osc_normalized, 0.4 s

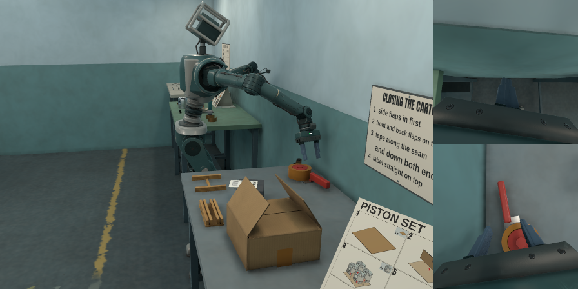R 468 -536 119, 8 -40 -91, -97 -23 1, 60. L 471 248 284, 48 -9 -87, -18 -98 0, 0. Base. Camera -212 -2116 667, 14 95 -28, 99 -15 -1

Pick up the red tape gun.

[0.013, -0.035, -0.049, 0.000, 0.000, -0.014, -0.09, 0.000, 0.000, 0.000, 0.000, 0.000, 0.000, 1.00, 0.000, 0.000, 0.000]
